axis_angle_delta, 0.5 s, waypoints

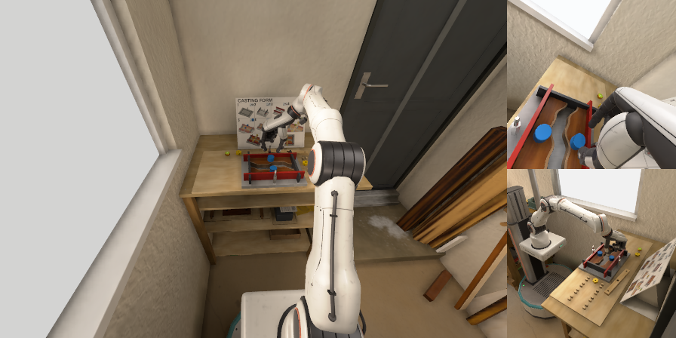R 735 31 120, 0 0 -100, 28 96 0, 26, tips 21 33 177, 22 100 179, 9 61 104, -14 57 91, -30 56 84. Camera 27 153 601, 76 -3 -65, -4 -100 0

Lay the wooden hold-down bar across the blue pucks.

position: 2.7 -2.4 3.5; rotation: 0.00 -0.01 -1.00 18.5; gripper: 1.1; thumb: 0.1 1.3 -0.2; index: 0.1 -1.3 -0.3; middle: 0.0 0.1 -0.3; ring: 0.0 0.1 -0.2; little: 0.1 0.1 -0.3
